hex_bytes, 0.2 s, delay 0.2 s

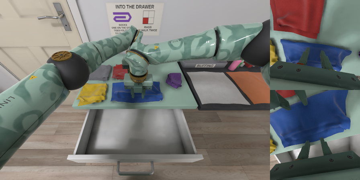R 15 385 304, 1 100 5, 100 -1 -4, 36. L -4 386 424, 2 99 -11, 100 -3 -3, 36. Base. Head 0 49. Camera 1192, 0 75 66, 100 0 0

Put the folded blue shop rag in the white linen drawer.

8007F18067FE80D7DCACB80B8128098087FA7E8AB5800800800800800
